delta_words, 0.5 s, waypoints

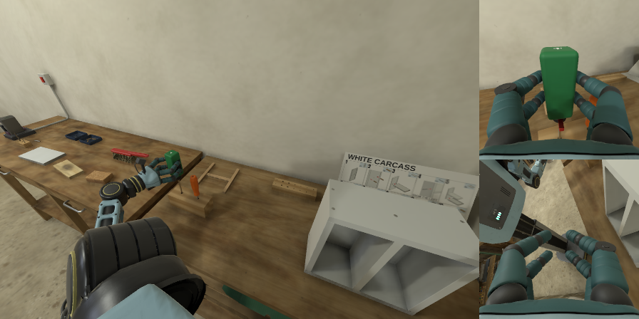R 376 296 52, -80 59 14, 50 50 71, 20, tips 18 -18 131, 19 18 131, -19 18 131, -19 -18 131. L -263 436 577, 63 3 78, 78 2 -63, 35, tips 19 24 129, 19 -27 131, -19 -26 131, -19 25 131. Base. Head 50 35. Camera 668, 0 58 82, 100 0 0

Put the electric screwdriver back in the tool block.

R right 0 close 1t500500501i500500500m500500500r500500500 L down 48 near 1 close 15t500460476i499557453m499556452r499445454 B500500500 E499500
